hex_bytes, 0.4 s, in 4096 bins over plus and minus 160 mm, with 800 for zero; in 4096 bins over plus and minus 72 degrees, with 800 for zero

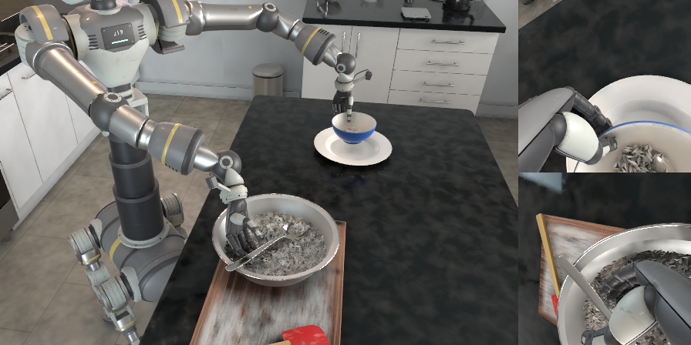R -15 733 769, 62 18 -76, -39 92 -10, 46, tips 12 10 104, 18 68 105, 4 68 105, -11 69 102, -23 70 92. L 318 790 1471, 12 81 -57, 3 -58 -81, 0, tips 12 -33 103, 18 -44 105, 3 -45 105, -11 -42 102, -24 -41 92. Camera 879, 0 57 82, 100 0 0

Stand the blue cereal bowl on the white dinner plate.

8396DC6E68008008006CE8008008008008008008008008008008008008008008007FF7CA83C8007FB7EBFFF800800800800800800800800800800800800800800800
